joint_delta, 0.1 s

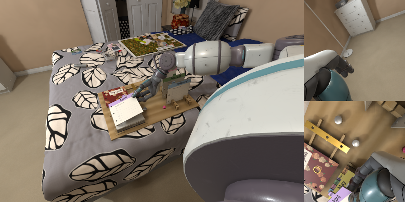R joints -34 74 50 114 108 -52 122, 547 -492 797, 55 79 -29, -16 -24 -96, 0, tips 21 49 153, 33 66 154, 9 68 154. L joints 91 44 -23 104 50 -104 27, 788 338 1074, 0 0 -100, -100 0 0, 119, tips 22 14 152, 30 -130 154, 6 -130 154. Torso joints 346. Base. Head -60 45. Camera 202 -71 1298, 35 -61 -71, -87 -50 0

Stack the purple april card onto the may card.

R500503491497501507496501t502516494i498491496m499492496 B500500500 E501500
